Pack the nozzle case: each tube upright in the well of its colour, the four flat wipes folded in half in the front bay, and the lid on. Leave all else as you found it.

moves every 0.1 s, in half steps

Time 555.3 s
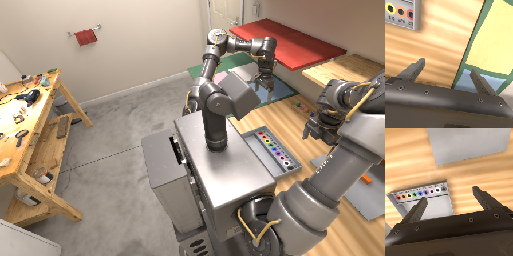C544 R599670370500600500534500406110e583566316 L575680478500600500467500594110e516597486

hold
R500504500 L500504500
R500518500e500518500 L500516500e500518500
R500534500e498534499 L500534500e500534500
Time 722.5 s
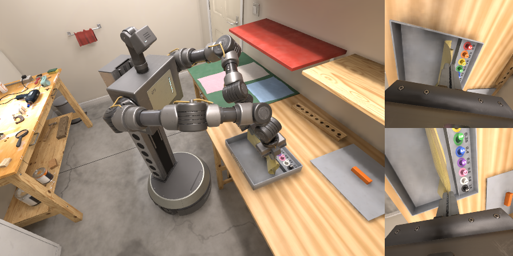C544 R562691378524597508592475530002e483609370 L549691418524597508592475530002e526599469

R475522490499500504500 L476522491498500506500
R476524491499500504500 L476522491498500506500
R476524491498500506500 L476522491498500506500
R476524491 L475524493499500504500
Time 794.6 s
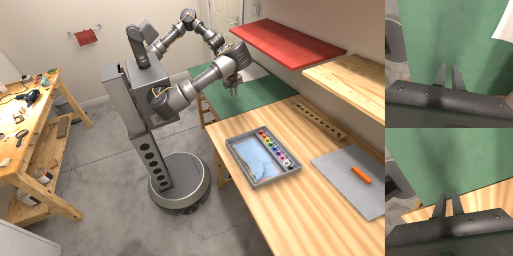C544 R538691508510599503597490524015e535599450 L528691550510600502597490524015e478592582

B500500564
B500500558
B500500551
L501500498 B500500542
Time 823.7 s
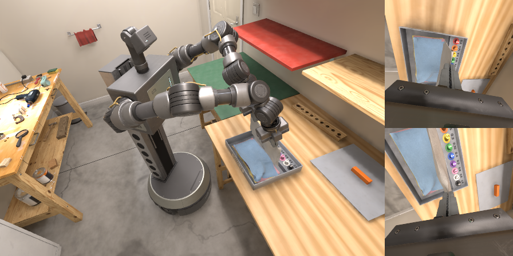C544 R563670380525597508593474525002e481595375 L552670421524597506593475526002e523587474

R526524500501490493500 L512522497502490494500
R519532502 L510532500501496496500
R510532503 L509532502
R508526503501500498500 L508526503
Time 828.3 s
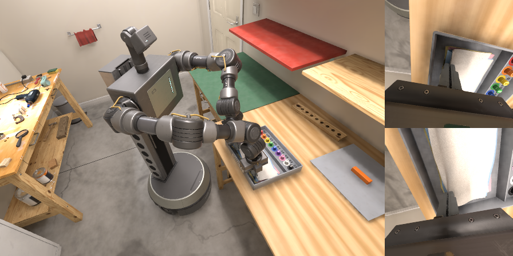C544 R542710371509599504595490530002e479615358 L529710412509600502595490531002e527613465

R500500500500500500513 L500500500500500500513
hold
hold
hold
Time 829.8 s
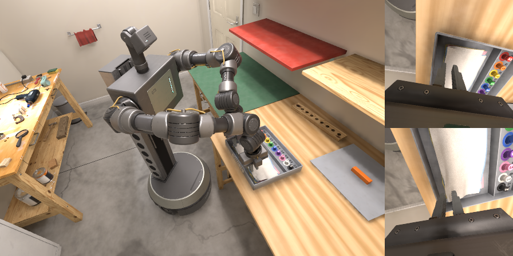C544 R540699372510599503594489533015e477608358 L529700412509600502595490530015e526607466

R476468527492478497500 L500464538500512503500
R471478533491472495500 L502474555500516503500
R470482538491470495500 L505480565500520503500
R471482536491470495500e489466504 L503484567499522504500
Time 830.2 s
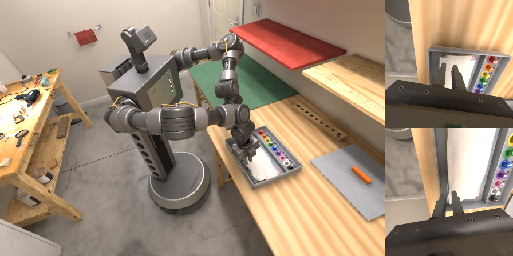C544 R534694379514599499585489552015e474601356 L529695424508600501598492517015e531601476

R469482536490470497500e490462510 L502484568499522504500
R469482536490470497500 L501486570502522504500
R470482538491468495500 L501484570502522504500e519476563
R471484536491470495500 L502486568502520504500e516476566
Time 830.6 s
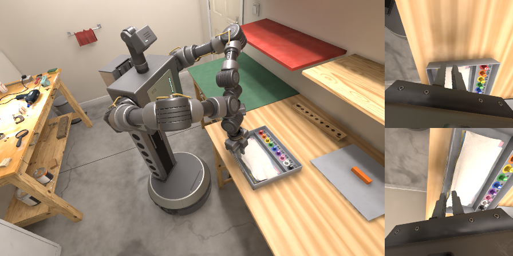C544 R528690387518598495570491571015e472593358 L530692439505600500600495501015e537596491

R470482535491470495500 L502486568500520503500e515480568
R470482538491470495500 L504484569499522504500
R470482538491470495500 L502484571501522506500
R470484538490470497500 L502486571502522504500
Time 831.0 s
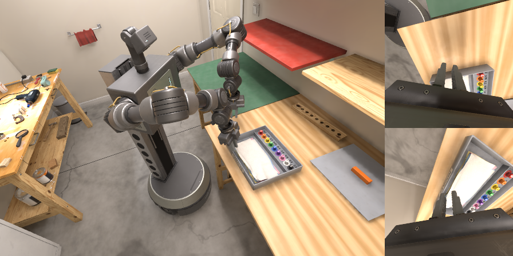C544 R522687395523597492552494585015e470588361 L530689454502600500599498485015e540593506

R470482538490470497500 L502486568500522503500
R474484533491472495500 L501486562500520503500
R478486528492476497500 L502488552500516503500
R482490519496484499500 L501492537502510501500
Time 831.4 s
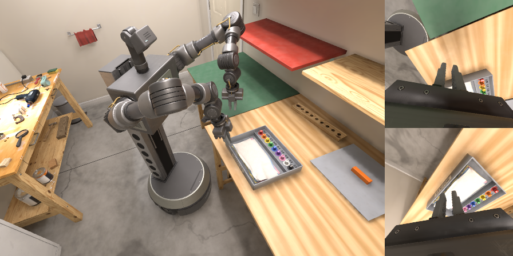C544 R516683402527596491535499594015e470583365 L531686466500600499596500472015e541591521

R490494510498490499500 L501496521502506501500e497490520
R496498505498494499500 L501498511502504501500
L499498504
R499500502
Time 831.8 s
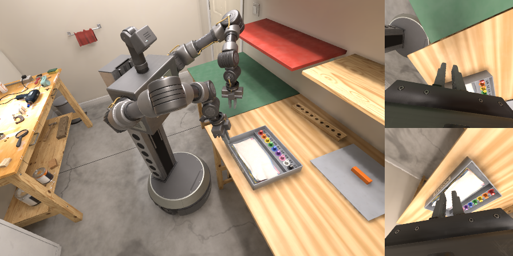C544 R515683403528596491531500595015e470582366 L531686468500600500595500470015e540590524

hold
hold
B500500498
B500500492
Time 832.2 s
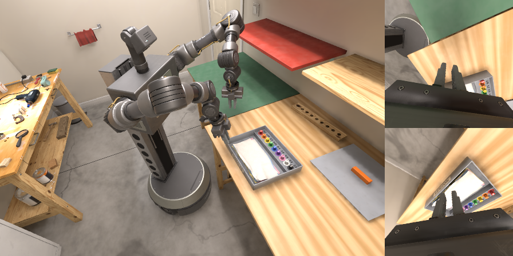C544 R515683402528596491532500595015e469582366 L531686468499600500595500470015e541590523

B500500483
B500500474
R497500498 L498500496 B500500465
B500500457
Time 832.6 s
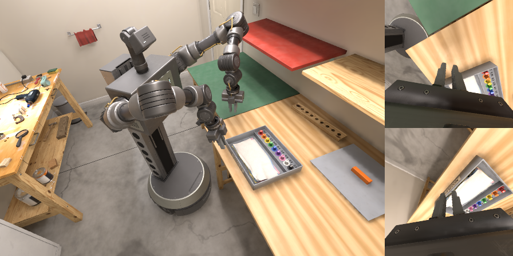C544 R510683396527596489538500592015e462582362 L530686460499600500593500463015e544590514

L500498497 B500500450
R500500497 B500500444
B500500438
R498500499 L498500499 B500500432
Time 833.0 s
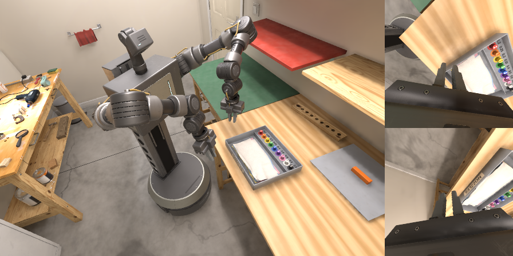C544 R493683378524596484555500583015e443582355 L526686437499600500584501446015e549590491

B500500426
B500500423
B500500419
L500500500500502500500 B500500418
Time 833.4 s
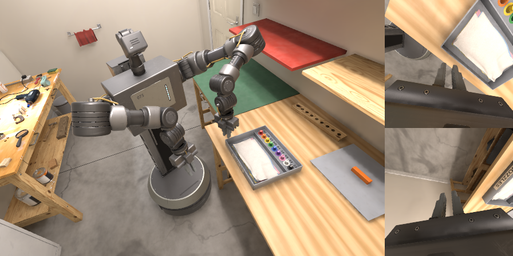C544 R469683361520596479573500568015e415582350 L514686411499600500569501428015e549590459

B500500417
B500500417
R499498502 B500500417
B500500420
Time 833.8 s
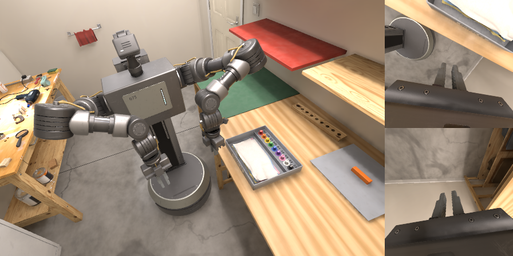C544 R439683350514596475588500548015e385582353 L496686387499600500549501413015e542590425

B500500422
B500500427
B500500431
B500500436
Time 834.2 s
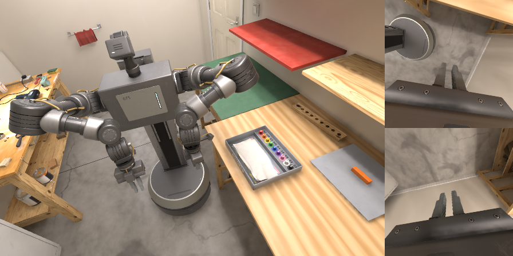C544 R412683347508596472596500528015e358582362 L475686371500600501529501404015e528590397

B500500443
B500500449
R503500500 B500500456
L502500501 B500500465
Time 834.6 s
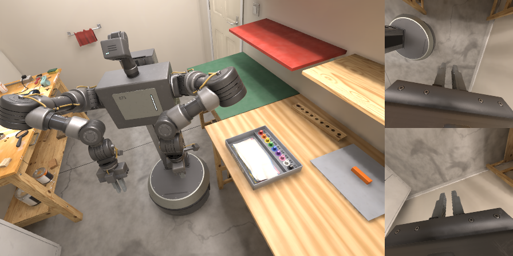C544 R394683348504596471599500514015e342582372 L460686363500600501514501401015e515590380

B500500473
L503500502500498500500 B500500481
R502500501 B500500490
R504500501 B502500499
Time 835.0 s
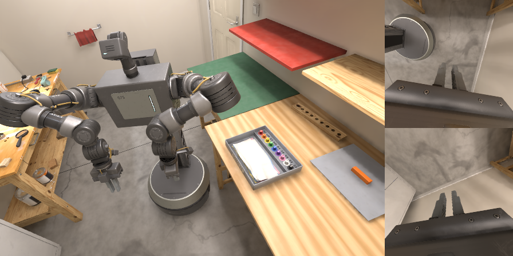C544 R388683349503596471600500509015e336582376 L454686361500600501510501401015e509590373

B510500509
R501500498 B521500520
L502502494 B532501530
R502504491 L503504492 B541501539
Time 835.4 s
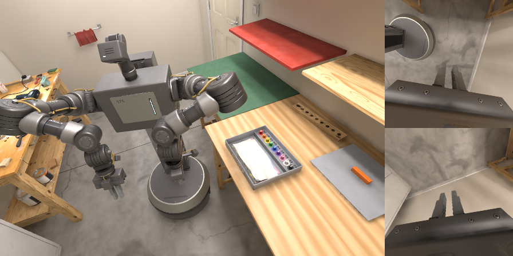C544 R396683337505596471599500515015e341582364 L462685354500600500517500401015e514590371

B549502545
R503500500 B557503552
B561503556
B565503558
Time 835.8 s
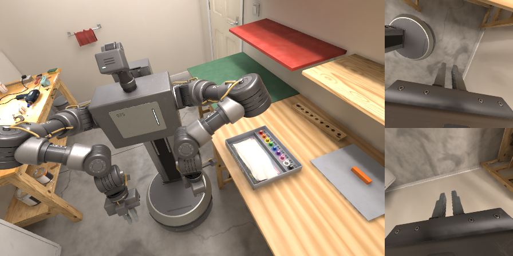C544 R419683312509596472595500531015e359582331 L481686339500600500532500405015e529590364

B567504561
L502500501 B568504562
R503500502 B566504559
B562503555
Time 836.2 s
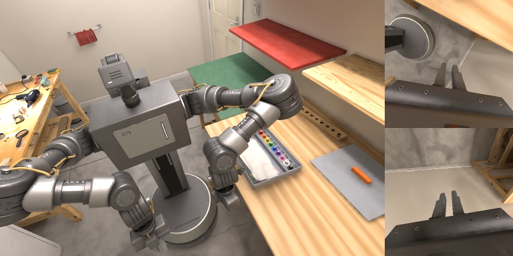C544 R450683287514596475588500548015e388582295 L506686325500600501549501413015e549590359

B555503549
B549502544
R498496503 B540502537
B530501527
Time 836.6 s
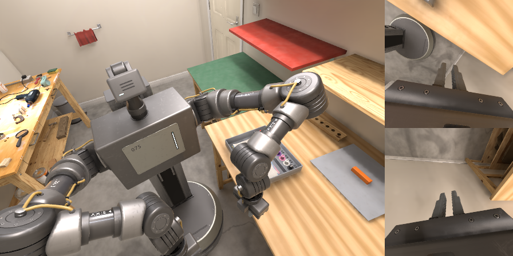C544 R474683274517596477581500558015e413582273 L525686318499600501560501420015e564590357

L496498502 B520501517
R493496502 B510501508
L494496501 B502501506
B500501510
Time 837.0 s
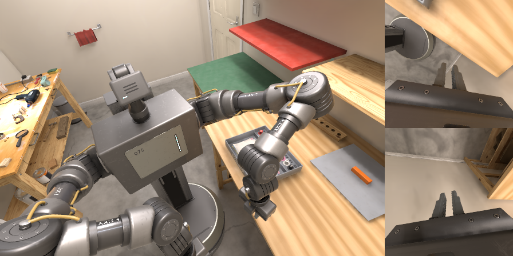C544 R478683272518596477580500560015e419582267 L528686317499600501562501421015e567590357

B500501520
L504502501 B501501529
R504502501 B502501536
R503500502 B503501544
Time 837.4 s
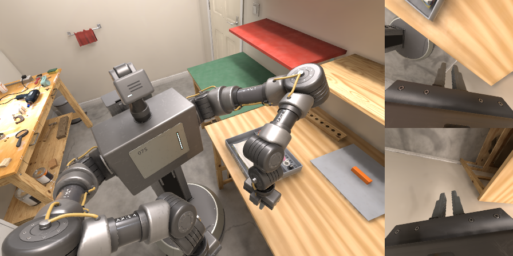C544 R487683275519596478575500566015e429582266 L534686324500600500567501426015e569590367

L500498503 B502501549
B502501556
B503501563
R502500501 B504501569
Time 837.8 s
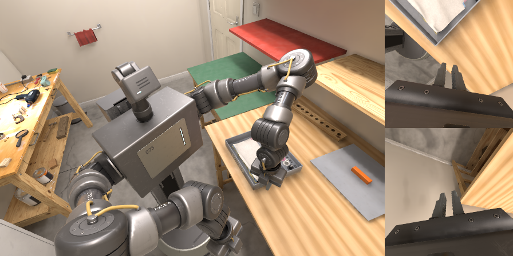C544 R509683287523596482561500579015e451582267 L545685345500600500580501441015e572590390

L502502501 B503501571
B503501575
B504501580
B504501583
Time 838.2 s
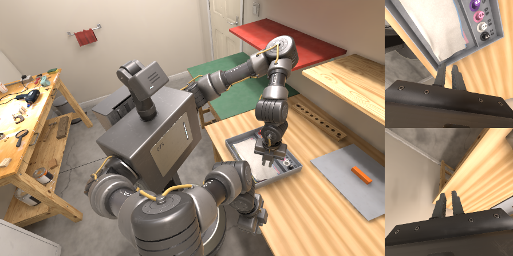C544 R529683303526596487544500590015e478582273 L552686367499600500591501458015e569590420

B504501583
B503501582
B503501583
L497498500 B503501581
